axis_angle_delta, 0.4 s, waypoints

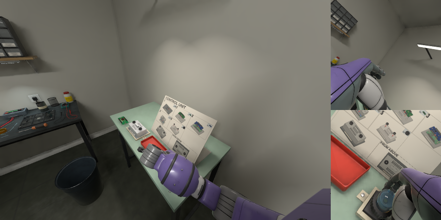R 473 -165 37, 1 0 -100, 44 -90 0, 43, tips -3 18 121, 25 78 125, 5 75 124, -10 43 56. L 479 310 409, 36 -92 -13, -89 -31 -34, 96, tips 15 12 123, 21 -106 124, 4 -106 125, -13 -107 122. Base. Head -20 30. Camera 140 -31 585, 81 -30 -50, -34 -94 0

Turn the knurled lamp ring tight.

right position: 0.1 0.2 0.0; rotation: 0.00 0.00 1.00 24.6; gripper: 6.8; thumb: 1.9 -1.4 0.3; index: -0.1 0.8 0.0; middle: 0.1 1.5 0.1; ring: 0.0 -0.1 0.5
left position: 0.0 0.0 0.0
base: 0.0 0.0 0.0
